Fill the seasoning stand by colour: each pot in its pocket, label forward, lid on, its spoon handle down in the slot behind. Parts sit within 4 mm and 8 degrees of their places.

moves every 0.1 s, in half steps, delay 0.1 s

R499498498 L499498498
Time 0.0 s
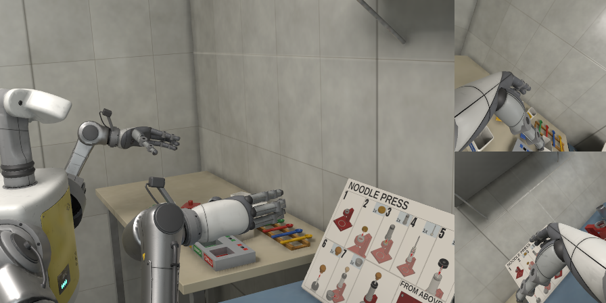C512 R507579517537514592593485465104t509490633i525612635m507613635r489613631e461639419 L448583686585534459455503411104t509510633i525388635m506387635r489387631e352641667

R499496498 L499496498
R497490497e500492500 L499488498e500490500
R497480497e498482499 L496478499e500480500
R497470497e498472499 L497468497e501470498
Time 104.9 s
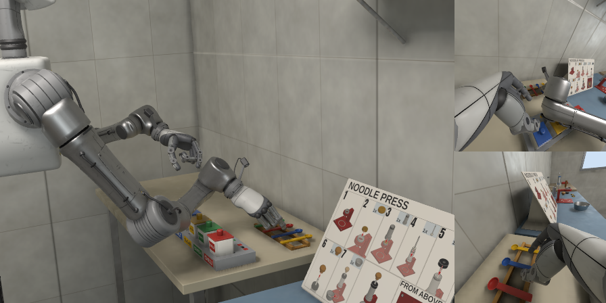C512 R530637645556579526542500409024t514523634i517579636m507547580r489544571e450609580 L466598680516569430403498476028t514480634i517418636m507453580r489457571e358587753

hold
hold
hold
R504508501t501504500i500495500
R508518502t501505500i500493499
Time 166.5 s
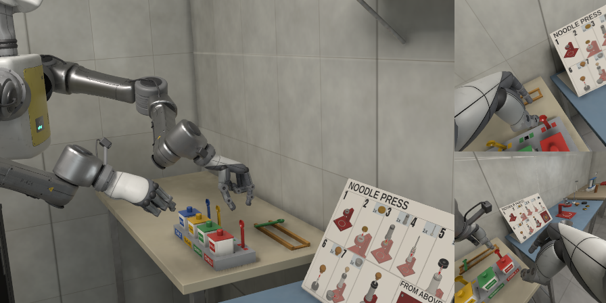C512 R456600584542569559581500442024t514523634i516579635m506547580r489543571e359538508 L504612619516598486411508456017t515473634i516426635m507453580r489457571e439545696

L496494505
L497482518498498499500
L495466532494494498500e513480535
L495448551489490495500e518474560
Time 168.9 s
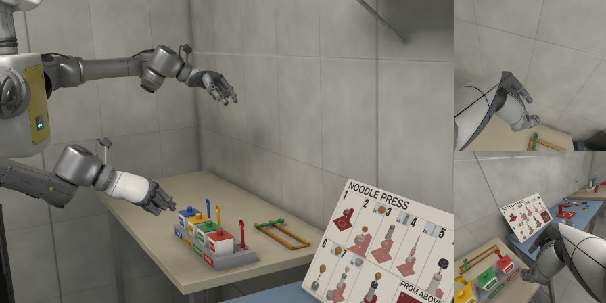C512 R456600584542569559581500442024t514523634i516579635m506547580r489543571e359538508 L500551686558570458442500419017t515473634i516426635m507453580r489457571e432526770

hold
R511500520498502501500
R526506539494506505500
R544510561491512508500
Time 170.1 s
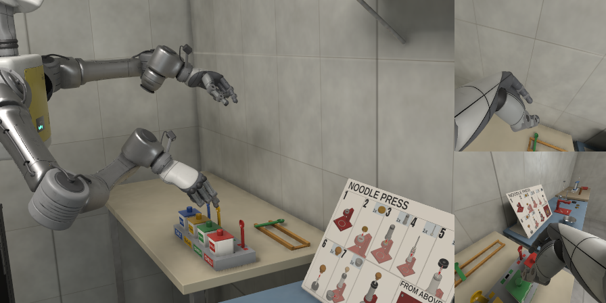C512 R486611624539585536565502424024t514523634i516579635m506547580r489543571e413582547 L500550686558570459442500418017t515473634i516426635m507453580r489457571e432526769

R561526589490514512500e582522624
R562528587490514512500e572514623
R560530585490516512500e563504625
R560532585491516510500e556496629
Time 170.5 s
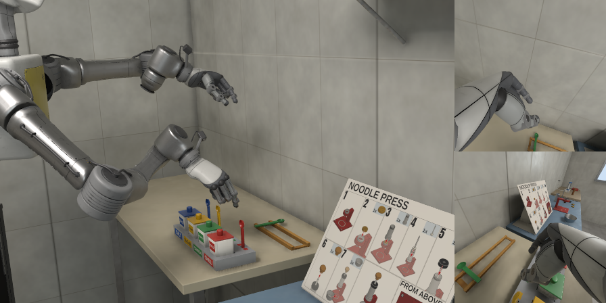C512 R498617641535590526557501418024t514523634i516579635m506547580r489543571e425585567 L500551686558570459442500418017t515473634i516426635m507453580r489457571e432526769

R562534585493516510500e547490631
R563536583493516510500e539482635
R562538581493514510500e532474639
R554542572495512511500e521472633
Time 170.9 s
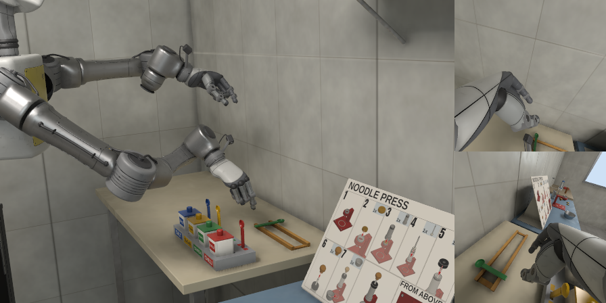C512 R513626661528595515546500411024t514523634i516579635m506547580r489543571e437581603 L500551686558570459442500418017t515473634i516426635m507453580r489457571e432526769

R543546559496512507500e509476624
R528544533497508503500
R511534512
R503520497
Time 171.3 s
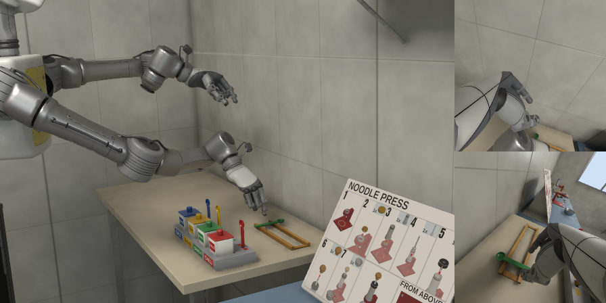C512 R519635670524596510541500409024t514523634i516579635m506547580r489543571e438578621 L500551686558570458442500418017t515473634i516426635m507453580r489457571e432526769

hold
hold
hold
hold
hold
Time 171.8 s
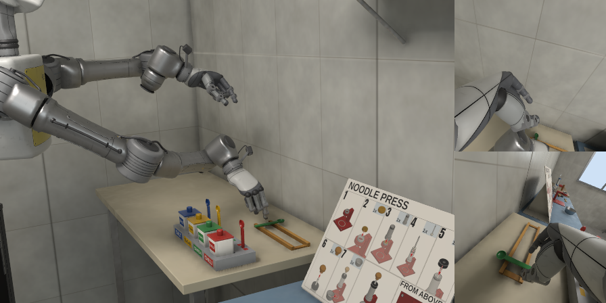C512 R519637670525596511541500409024t514523634i516579635m506547580r489543571e437579622 L500551686558570458442500419017t515473634i516426635m507453580r489457571e432526769

R497498495
R498498493
R497498495
hold
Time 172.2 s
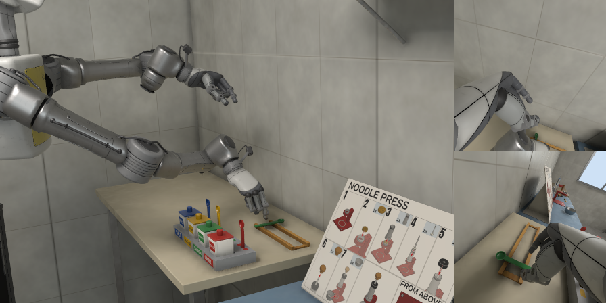C512 R519637670525596511541500409024t514523634i516579635m506547580r489543571e437579621 L500551686558570458442500419017t515473634i516426635m507453580r489457571e432526769

hold
R504510501t501503500i500498500
R512522503t501505500i500496500
R512528503
R509530505t501504500i500496500
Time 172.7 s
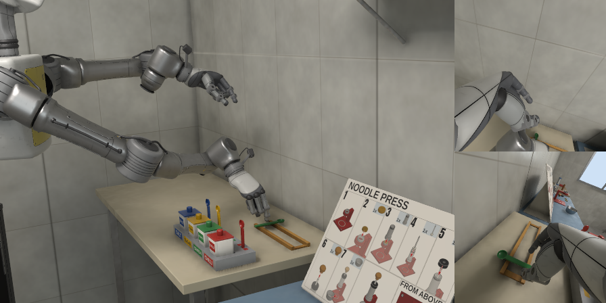C512 R521639670525596511541500409021t514525634i516578635m506547580r489543571e437579624 L500550686558570458442500419017t515473634i516426635m507453580r489457571e432526769

R504526501t501504500i500496500
R500520500i500496500
Rt501503500i500496500 L497498497
Rt501503500i500496500
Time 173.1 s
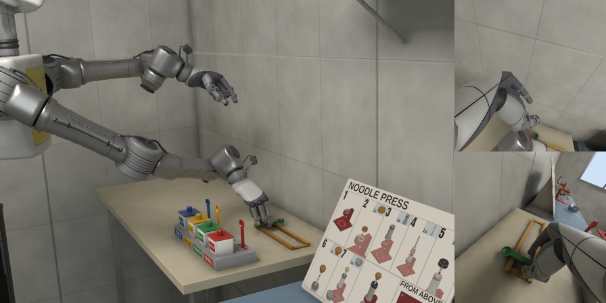C512 R523646671525596511541500409013t515531634i517573635m506547580r489543571e435579630 L500551686558570458442500419017t515473634i516426635m507453580r489457571e432526769

R497498497t501503500i500496500
Rt501503500i500496500
Rt501503500i500496500
Rt501503500i500495500
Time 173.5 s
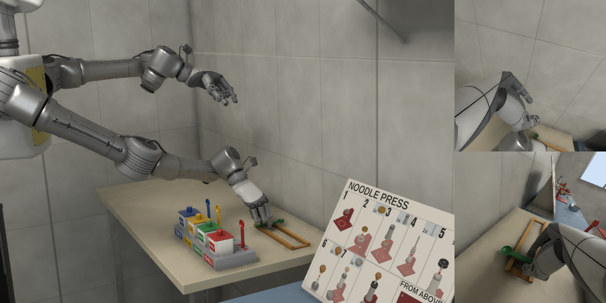C512 R523646671525596511541500409008t516534634i517569635m506547580r489543571e435579630 L500551686558570458442500419017t515473634i516426635m507453580r489457571e432526769

Rt501503500i500495500
Rt500503500i500495500
Rt500503500i500496500
Rt500501499i500498499
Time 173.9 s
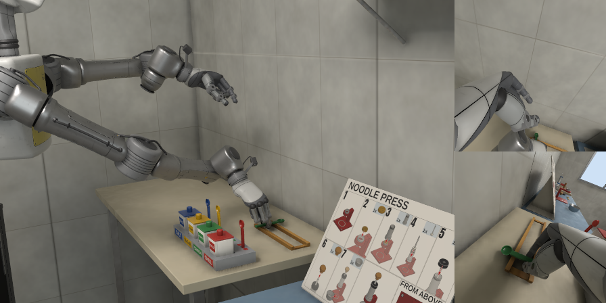C512 R523646671525596511541500409002t516537634i517563636m506547580r489543571e435579630 L500551686558570458442500419017t515473634i516426635m507453580r489457571e432526769

Rt500506498i501493497m500500498r500500498
Rt501512496i502488495m500500496r500500497
Rt501514496i502488496r500500497
R497494497t501514496m500500497r500500497
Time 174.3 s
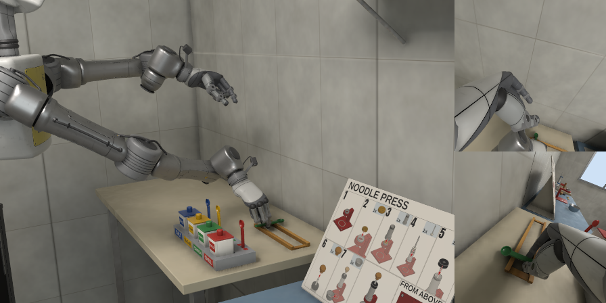C512 R523646671525596511541500409000t516538634i517561635m506548578r489543569e435579630 L500551686558570458442500419017t515473634i516426635m507453580r489457571e432526769

R495480494502500499500t501513496m500500497r500500497 L501504490498502506500
R492460491503498497500t501512496m500500497r500500497 L508510481496506513500
R485444475507494490500t501512496i502488495m500500497r500500497e514506417 L513518470496510522500
R473432457511490483500t501512496m500500497r500501497 L517524463494512527500
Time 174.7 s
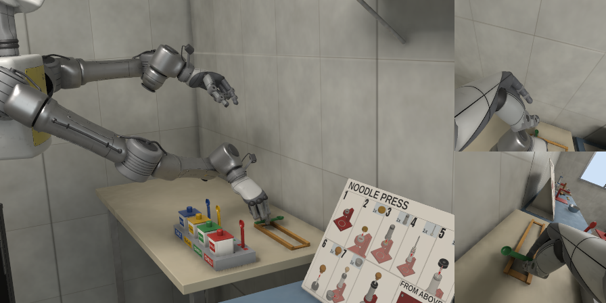C512 R522642671526596512542500409000t517539634i517562635m506548575r489543566e436579625 L501552685554572456441496420017t515473634i516426635m507453580r489457571e432526769

R463432441517488478500t501512496m500500497r500501497 L519528458491514531500
R460436436518486474500t501512496i502488496m500500497 L519532456490514533500
R459440436518484474500t501512496m500500497r500501498 L521534458490514535500e517500465
R459442436519484472500t501512496m500500497e465510373 L521534458490516535500
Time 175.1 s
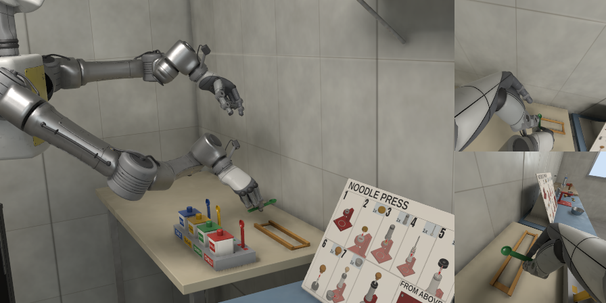C512 R515626659541587527551502414000t517539634i517562635m507548571r489544562e433585590 L505560674529579446436475428017t515473634i516426635m507453580r489457571e436527761

R459442436521484473500t501512496m500501497r500501499e457504377 L520536460492516533500
R459442436521484473500t501512496r500502499e451500383 L521536458492516533500
R459442436519484472500t501512496e446498388 L521540458492514533500
R459444436519484472500t501512496e439492394 L523540459492514533500
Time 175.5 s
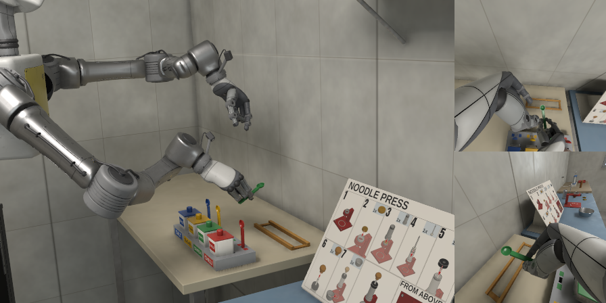C512 R507613646553573544561503421001t517539634i517562635m507549568r489546560e423586564 L509568665501579439437453438017t515473634i516426635m507453580r489457571e440528751

R463448441518484474500t501512496e439488405 L523542459492514533500
R467452449518486476500t501512496e437498425 L523544459494514534500
R483464472511490483500t501512496e453512461 L519550458494514534500
R500478494507494490500t501512496e476518495 L512552453493514531500
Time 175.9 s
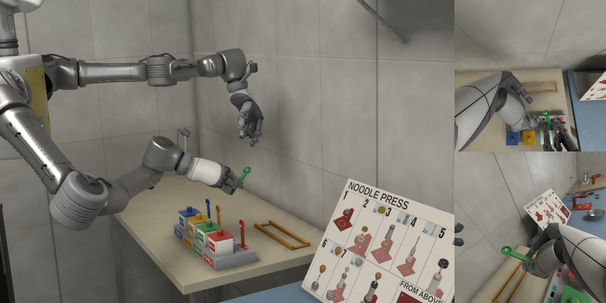C512 R500602634560557557569501428001t517539634i517562635m507549567r489547560e410585548 L513578655474573437446435447017t515473634i516426635m507453580r489457571e444530731

R507490506504498495500t501512496 L493558454496510522500
Rt501512496 L473560457499504512500
Rt501512496 L468546468
Rt501512496 L471530479
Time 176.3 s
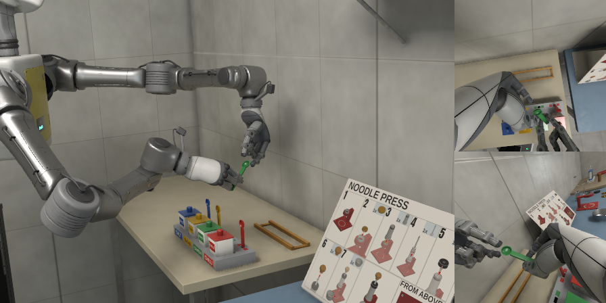C512 R502600635560553559570500429001t517539634i517562635m507549567r489547560e410587549 L511590645459566436453425453017t515473634i516426635m507453580r489457571e444536718

Rt501512496 L482514490
Rt501512496
Rt501512496
Rt501512496
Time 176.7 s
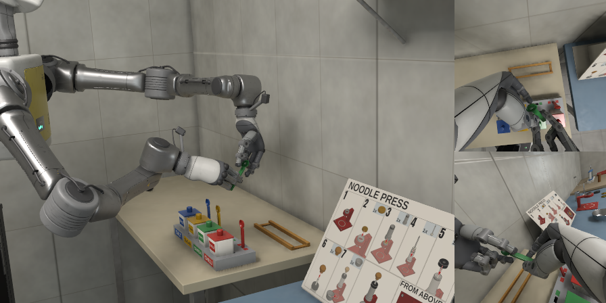C512 R502600635560553559570500429001t517539634i517562635m507549567r489547560e409587549 L508594643460566436453426452017t515473634i516426635m507453580r489457571e443538718

Rt501512496
Rt500512496
R497498503t500512496
R496498505t500512496 L495496503
Rt500512496
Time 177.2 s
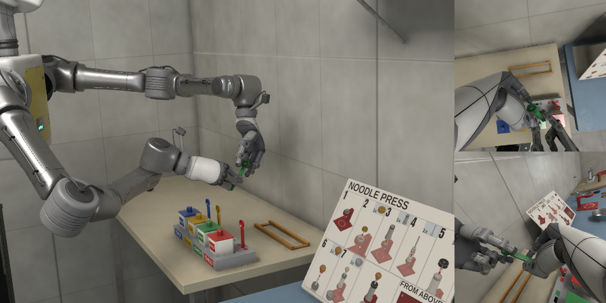C512 R501600635560553559570500429001t517539634i517562635m507549567r489547560e409587549 L508593643460566436453426452017t515473634i516426635m507453580r489457571e444538719

Rt500512496
Rt500512496
Rt500512496
Rt500512496 L496498501498500499500t501497500i500502500
Rt500512496 L494498498494500500500t501494500i500505500
Rt500512496 L492496498492500500500
Rt500512496 L492496498492500500500t501495500i500505500
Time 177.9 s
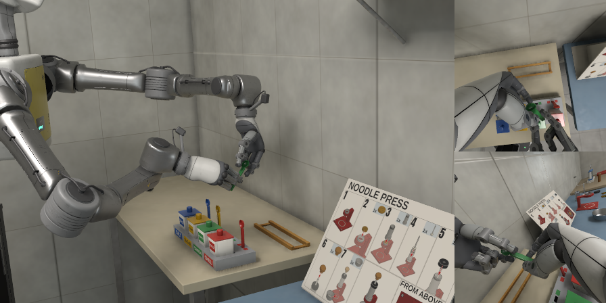C512 R501600635560553559570500429001t517539634i517562635m507549567r489547560e409587549 L508593642460564435453424454012t515469634i516429635m507453580r489457571e443539720

Rt500512496 Lt501496500i501505500
Rt500512496 L496498501t501496500i501505500
Rt500512496 Lt501496500i501505500
Rt500512496 Lt501496500i500505500
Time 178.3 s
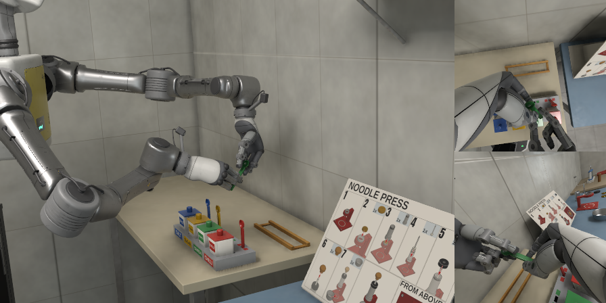C512 R501600635560553559570500429001t517539634i517562635m507549567r489547560e409587549 L507593641460563433453423456003t516463634i517435635m507453580r489457571e443540721

Rt500512496 Lt501496500i500505500
Rt500512496 Lt501496500i500505500
Rt500512496 Lt501496500i501505500
Rt500512496 Lt500499499i500502499
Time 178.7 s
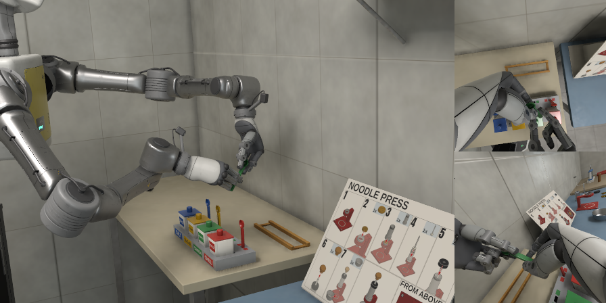C512 R501600635560553559570500429001t517539634i517562635m507549567r489547560e409587549 L507593642460563433453423456000t517459635i517439636m507453580r489457571e443540721

Rt500512496 Lt500494498i501507497m500500498r500499499
Rt500512496 Lt501488496i502512495m500500496r500500497
Rt500512496 Lt501486495i502514495r500500497
Rt500512496 L498498501t501486495m500500497r500500497
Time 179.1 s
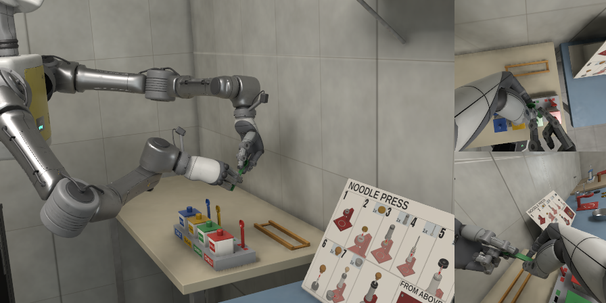C512 R501600635560553559570500429001t517539634i517562635m507549567r489547560e409587549 L507593641460563433453423456000t517459634i518441635m507453578r489456570e443540721

Rt500512496 Lt501487495m500500497r500500497
Rt500512496 L496498501t501487496m500500497r500500497
Rt500512496 Lt501487496m500500497r500499497
Rt500512496 Lt501487496m500500497r500499497
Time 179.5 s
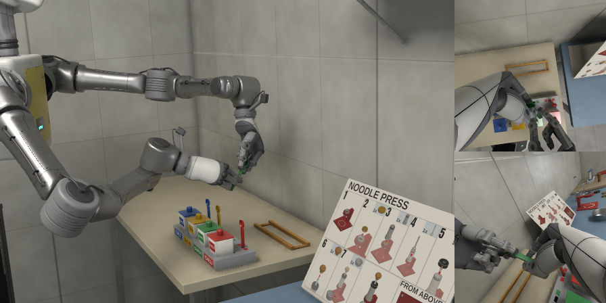C512 R501600635560553559570500429001t517539634i517562635m507549567r489547560e409587549 L507593641460563433453423456000t517458634i517441635m507453574r489457565e443540721

Rt500511496i502490496 Lt501487495m500500497r500499497
Rt500504499i501496499 Lt501488495i502513495m500500497r500499497
Rt500499500i499500500 Lt501489496i502512495m500500497
R496498501i499500500 Lt501489496m500499497r500499499
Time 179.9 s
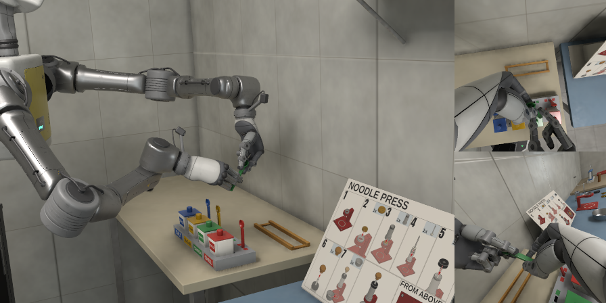C512 R501600635560553559570500429001t517539634i518562635m507549567r489547560e409587549 L507593641460563433453423456000t517458634i517441635m507453571r489455562e443540721

R494498500t500499500i500501500 L497496503t501489496i502511496r500498499
R484502489 L502492509501500496500t501489496
R469504476500498500500t500498500i500502500 L506488514504502493500t501489496
R448498464498492501500t499494500i499507500m500500502r500499502e463480449 L502498509510504488500t501490497
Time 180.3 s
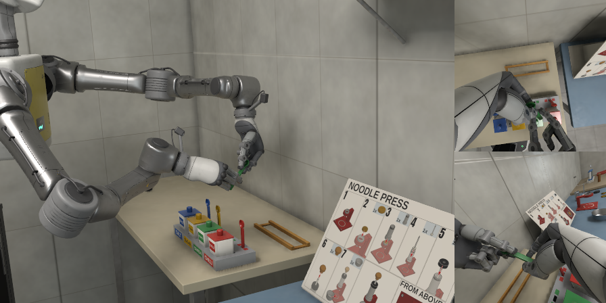C512 R500600634560553559570500429004t516537634i517564635m507549567r489547560e408587548 L508593642461563433452424456000t517458634i518441635m507451568r489453560e443539721

R430488456494486505500t498491500i499510500m500500504r500497506e456460431 L488514497516508480500t501490497
R418478453491480508500t498489500i499512500m500499506r500497507e450440421 L480526490520510475500t501490497
R414474454489476509500t499491500m500498508r500498507e450420416 L478530489520510475500t501490497
R411474455487474509500i500505500m500499505r500499505e445406417 L478532489520508475500t501490497
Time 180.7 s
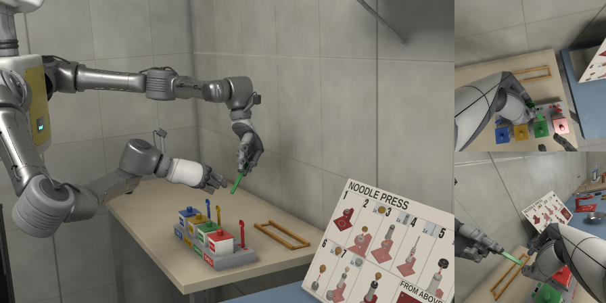C512 R486599625553557562576500435017t515528634i516574635m507549571r489544565e398580534 L507596642466575443440436451000t517458634i518441635m507451568r489453560e443539723

R411478457486472511500m500501504e440398422 L478532489521510473500t501490497
R416488459487474509500m500500502r500500502e440402436 L479532487521510473500t501490496
R425502465488476507500m500500502 L479532487521510473500t501490496
R452516478492484506500m500500502 L479532487520510475500t501490497
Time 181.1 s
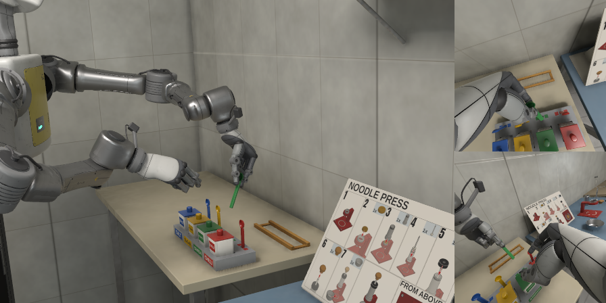C512 R466596614536567565588499452024t514523634i516579635m507548578r489543571e382556516 L503605639481589460425460448000t517458634i518441635m507451568r489453560e443541722

R479526492497492503500m500500502 L479534487520510475500t501490497
R494520500 L480536490520510475500t501490497
R498508501 L478536489521510473500t501490497e496514472
L478532489518508474500t501490497e496510472
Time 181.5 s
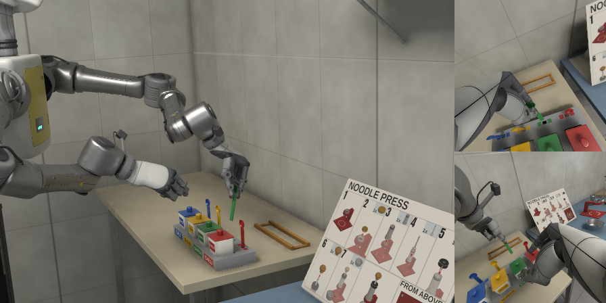C512 R461600612531569565590500457025t514523634i516579635m507547580r489543571e379555515 L500613637496597475415483449000t517458634i518441635m507451568r489453560e442544717

L480528490515508477500t501490497
L485528494511506484500t501490496
L492528498507502492500t501490496
L496520501t501490497
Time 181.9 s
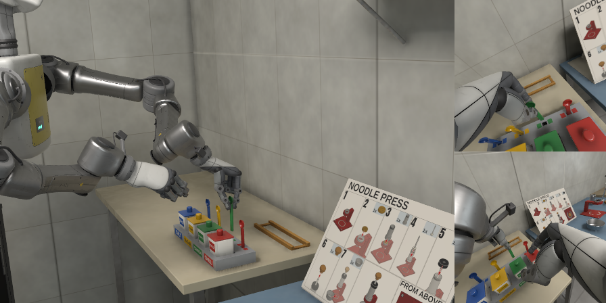C512 R461600612531569565590500457025t514523634i516579635m507547580r489543571e379555515 L497619636509598484412500453000t517458634i518441635m507451568r489453560e442546714

Lt501490497
hold
Lt501490497
Lt501490497
Lt501490497
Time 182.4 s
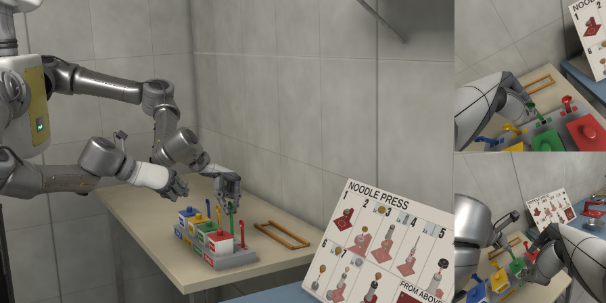C512 R461600612531569565590500457025t514523634i516579635m507547580r489543571e379555515 L497621635510598486412502453000t517458634i518441635m507451568r489453560e441548713

Lt501490496
L499498502t501490496
Lt501490497
hold
hold
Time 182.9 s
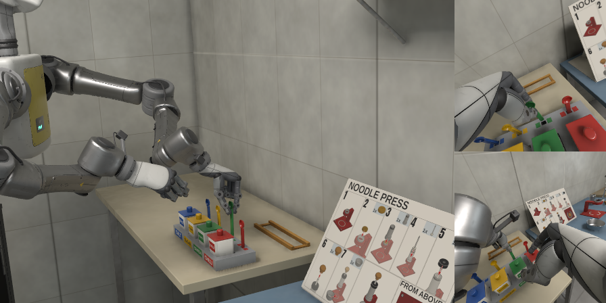C512 R461600612531569565590500457025t514523634i516579635m507547580r489543571e379555515 L497621635510598486412502453000t517458634i518441635m507451568r489453560e441548713

Lt501489496
L494498500501502498500t501489496
L490500499t501490496
L488500497501500496500t501490497
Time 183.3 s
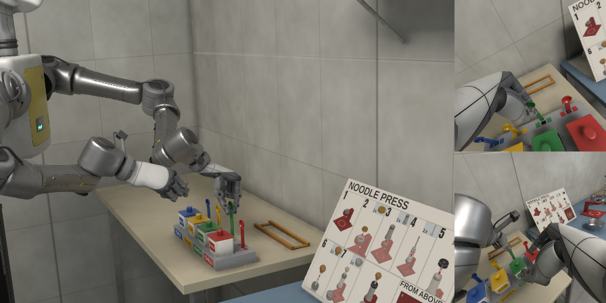C512 R461600612531569565590500457025t514523634i516579635m507547580r489543571e379555515 L497621635510598486411502454000t517458634i518441635m507451568r489453560e441548713

L490502497
L492506498
L496508501
L498510501
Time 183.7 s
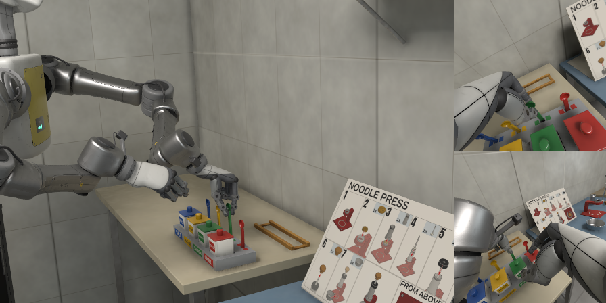C512 R461600612531569565590500457025t514523634i516579635m507547580r489543571e379555515 L495623634512598486412504453000t517458634i518441635m507451568r489453560e441550712

L497510503
L497510503
L498508501501502498500
L498508501503502497500
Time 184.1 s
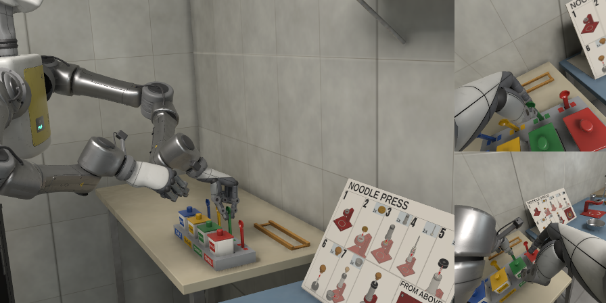C512 R461600612531569565590500457025t514523634i516579635m507547580r489543571e379555515 L495625635512598486412504453000t517458634i518441635m507451568r489453560e440551712

L499508502504500495500
L499508502502500492500
L499508504502500494500
L499510504501500496500e498504491
